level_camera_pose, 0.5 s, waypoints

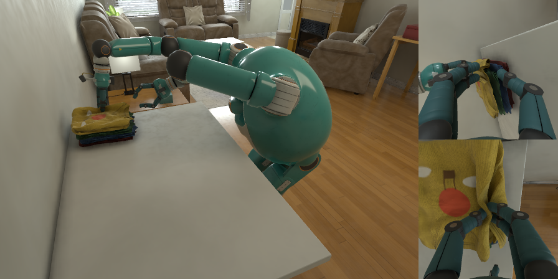R -450 470 937, -15 97 -21, -41 14 90, 0, tips 0 -9 146, 12 5 147, -12 5 148. L -313 472 1014, -90 41 -17, 43 89 -13, 30, tips 0 24 146, 12 -23 147, -12 -23 146. Base. Camera 555, 0 56 83, 100 0 0
R387617484485597479459514590000t500500500i500500500m500500500 L422618504410541483543589487030t500500500i500500500m500500500 B500500500

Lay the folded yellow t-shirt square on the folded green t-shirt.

R387614484485597479459514590000t500524487i500482491m500479489
